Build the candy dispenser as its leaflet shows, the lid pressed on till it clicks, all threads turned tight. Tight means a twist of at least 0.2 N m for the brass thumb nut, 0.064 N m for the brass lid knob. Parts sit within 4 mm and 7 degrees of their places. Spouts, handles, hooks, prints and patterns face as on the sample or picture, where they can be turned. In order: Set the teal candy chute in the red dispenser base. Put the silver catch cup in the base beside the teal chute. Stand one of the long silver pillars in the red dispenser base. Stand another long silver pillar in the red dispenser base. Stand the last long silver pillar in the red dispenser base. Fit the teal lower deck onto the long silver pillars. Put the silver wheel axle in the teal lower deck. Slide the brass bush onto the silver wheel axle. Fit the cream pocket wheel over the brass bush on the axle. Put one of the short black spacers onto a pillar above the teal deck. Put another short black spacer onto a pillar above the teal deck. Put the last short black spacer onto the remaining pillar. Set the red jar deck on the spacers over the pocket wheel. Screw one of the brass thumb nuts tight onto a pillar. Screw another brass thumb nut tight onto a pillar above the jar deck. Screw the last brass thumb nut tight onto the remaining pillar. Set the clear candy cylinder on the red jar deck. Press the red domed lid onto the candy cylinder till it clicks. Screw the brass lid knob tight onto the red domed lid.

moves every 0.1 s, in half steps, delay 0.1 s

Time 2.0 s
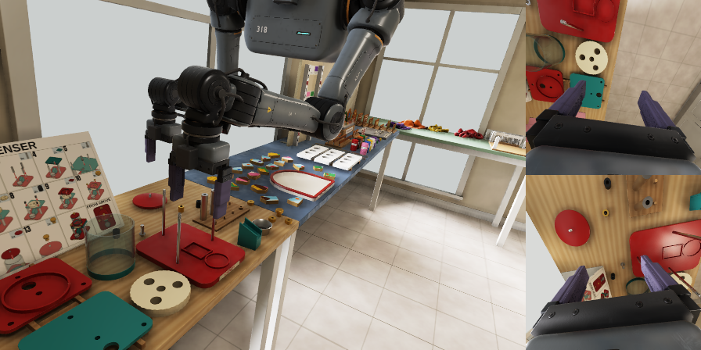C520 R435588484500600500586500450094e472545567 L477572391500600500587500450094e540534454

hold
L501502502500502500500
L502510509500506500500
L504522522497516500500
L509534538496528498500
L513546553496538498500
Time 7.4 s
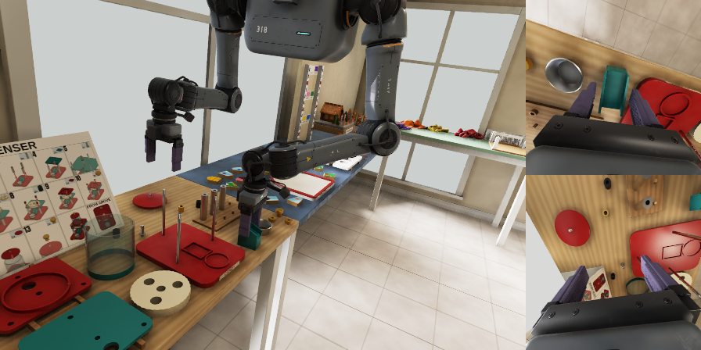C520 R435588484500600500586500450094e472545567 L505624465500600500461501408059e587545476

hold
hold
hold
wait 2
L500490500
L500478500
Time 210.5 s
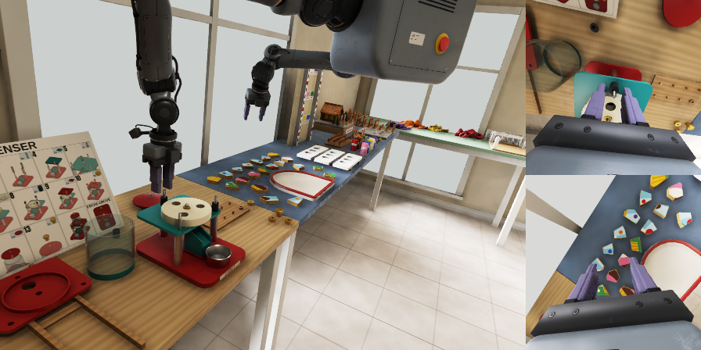C520 R497569608490593536596500527057e579499573 L440595459499600500553501585031e449468412

L448508492499538498500
L450520493499538498500
L450524493500538500500
L448526492500538500500
L448530492500538500500
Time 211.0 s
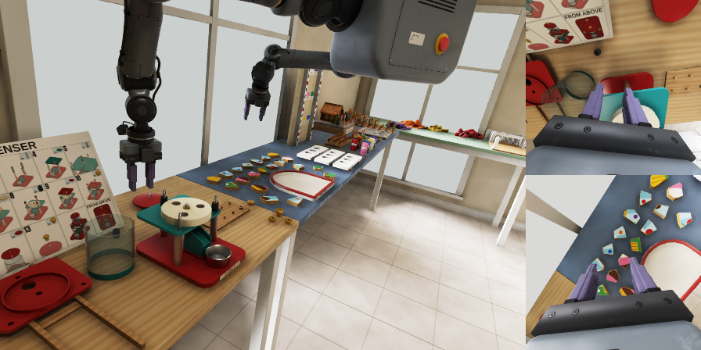C520 R497569608490593536596500527057e579499573 L426597457500600500579500561036e448470414

L447538493500538500500
L448550492500536500500
L458566494501530502500
L469578496501524502500
L483576498500514500500
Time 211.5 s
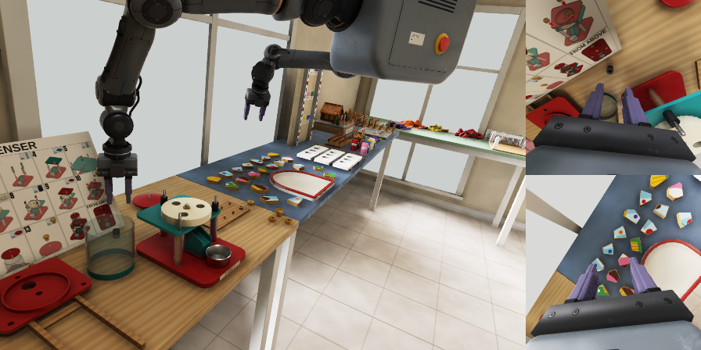C520 R497569608490593536596500527057e579499573 L413610456500600500595500532036e446482421

L493564500
L497542500
L499524498
L499512498
hold
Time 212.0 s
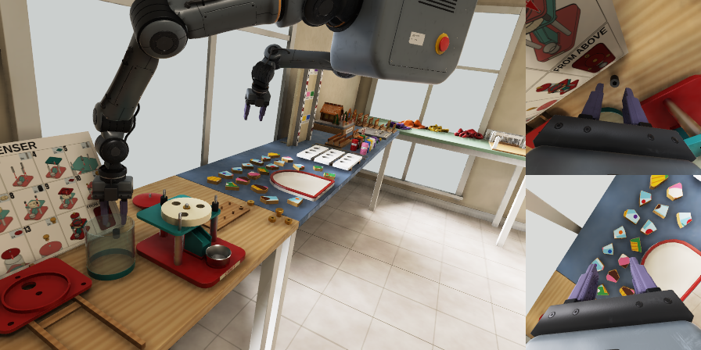C520 R497569608490593536596500527057e579499573 L410624455500600500597500526036e447494429

hold
L500498500
hold
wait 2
L501508502
L501518502
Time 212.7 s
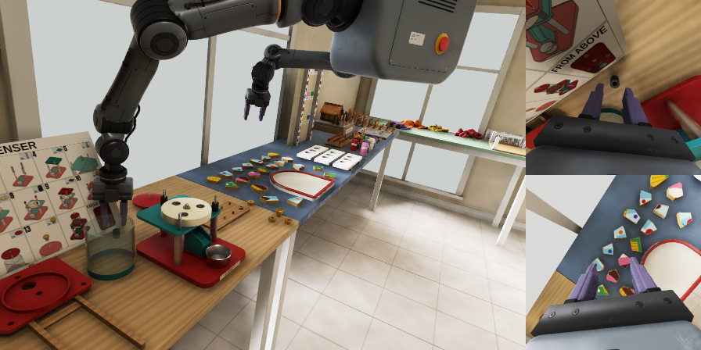C520 R497569608490593536596500527057e579499573 L410625455500600500597500526036e447495429

L504532502
L501540502
L501534502
L500522500
L500510500
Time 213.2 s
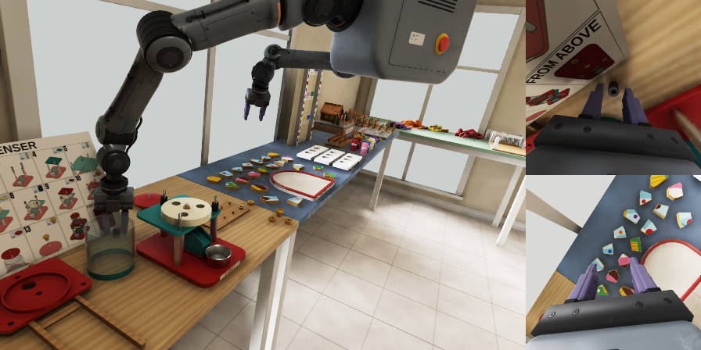C520 R497569608490593536596500527057e579499573 L411633456501600500597499526036e448502433

L500504500
hold
L500500500500502500472
hold
hold
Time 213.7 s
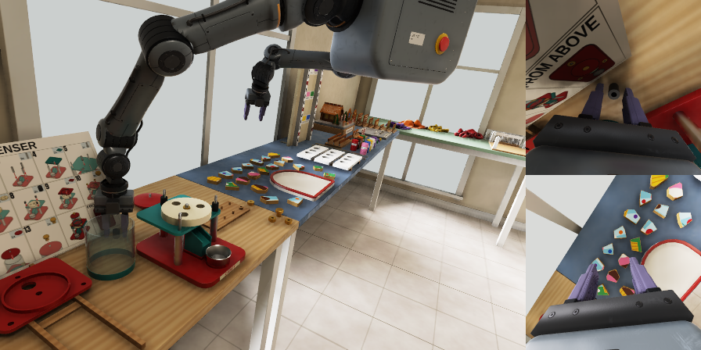C520 R497569608490593536596500527057e579499573 L411634456500600500597500525036e449503434

hold
hold
hold
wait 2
L500490500
L500478500
